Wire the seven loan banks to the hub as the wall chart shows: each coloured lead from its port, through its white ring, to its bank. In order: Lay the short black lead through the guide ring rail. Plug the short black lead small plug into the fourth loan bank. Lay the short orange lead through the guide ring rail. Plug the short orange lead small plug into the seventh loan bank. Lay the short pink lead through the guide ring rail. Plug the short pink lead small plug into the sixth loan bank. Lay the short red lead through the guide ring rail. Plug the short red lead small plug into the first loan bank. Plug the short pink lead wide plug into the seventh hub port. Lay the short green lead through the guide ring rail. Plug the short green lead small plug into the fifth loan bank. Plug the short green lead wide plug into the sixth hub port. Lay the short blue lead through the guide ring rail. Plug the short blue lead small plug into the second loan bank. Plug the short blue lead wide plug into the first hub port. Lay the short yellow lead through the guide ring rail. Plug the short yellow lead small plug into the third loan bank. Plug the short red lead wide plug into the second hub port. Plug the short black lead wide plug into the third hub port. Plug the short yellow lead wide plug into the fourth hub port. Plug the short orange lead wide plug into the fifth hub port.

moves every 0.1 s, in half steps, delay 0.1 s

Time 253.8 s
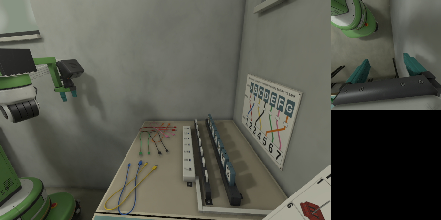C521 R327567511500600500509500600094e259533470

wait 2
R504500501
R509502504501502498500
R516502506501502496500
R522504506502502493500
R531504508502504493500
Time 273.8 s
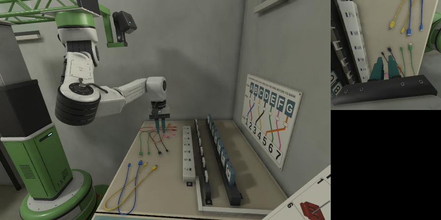C521 R490594421500600499401500488013e448530350

R502554580502468500500
R500560564500476500500
R500560548500484500500
R501540527
hold
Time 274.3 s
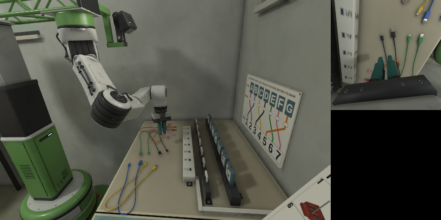C521 R490609438499600499406499466013e458539361

R500500500
hold
hold
R500538506
R499574513
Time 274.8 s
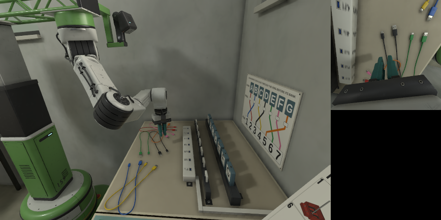C521 R490610439500600500406500466013e458541361

R497578511
R498556507
R497538505
R499526502
R500514500
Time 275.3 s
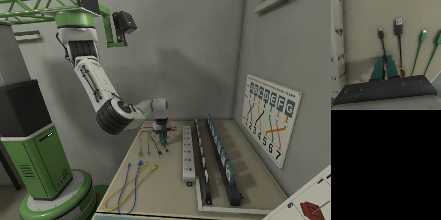C521 R490626441499600500406499466013e457547365

hold
hold
hold
R500500500500500498487
hold
hold
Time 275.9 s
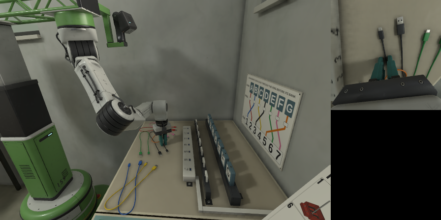C521 R490628441500600500406500466013e457548365

hold
hold
hold
hold
hold
R501470498500494500500
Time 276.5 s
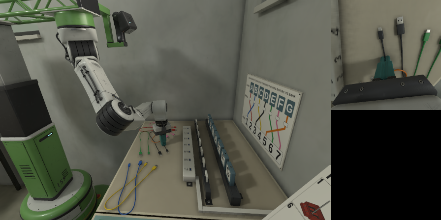C521 R490628441500600500406500466002e457548365

R503444497500484500500
R510436491496462499500
R519446485493444496500
R527460478492434494500
R533474475492432494500
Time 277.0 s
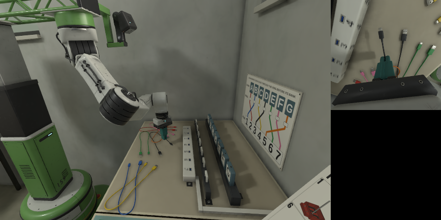C521 R494614438504600496425501434002e465533362

R540486469494432493500
R545494466494432493500
R551500464496434491500
R556506467498436490500
R556512477498452492500
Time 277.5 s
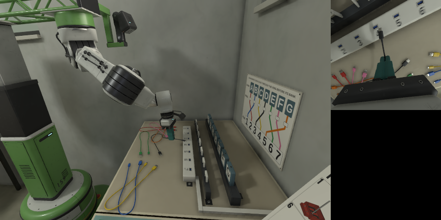C521 R506613429513599497475500403002e470518360

R550518487499470496500
R531514494500486498500
R512504497
hold
hold
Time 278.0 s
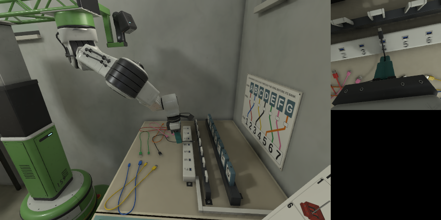C521 R513616428516599498489500401002e472516361

hold
hold
hold
R516502498
R534506497
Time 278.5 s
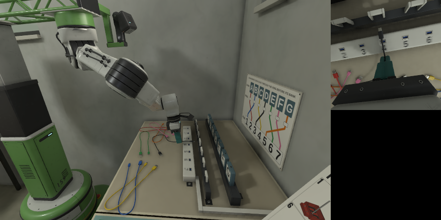C521 R514616427516599498489500401002e473516361

R545504497
R544502495
R542500495
R542500495501498498500
R542500495500498492500
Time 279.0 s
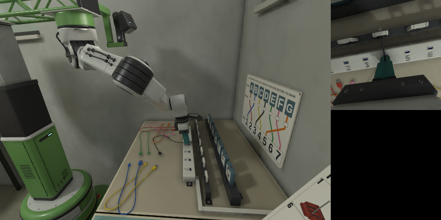C521 R525617426516599498489500401002e477515365

R542500495499500488500
R542502495498500484500
R540502494498500484500
R524502498499500490500
R510500499
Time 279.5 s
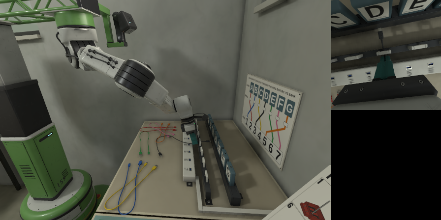C521 R535617425527596497490500401002e477518366

hold
hold
hold
hold
R500500500500500500520
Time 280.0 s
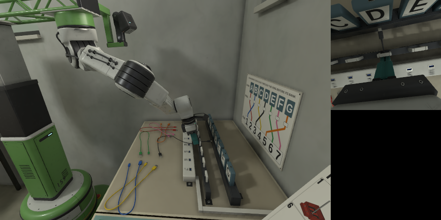C521 R535617425527596497490500401002e477518366

hold
hold
hold
hold
hold
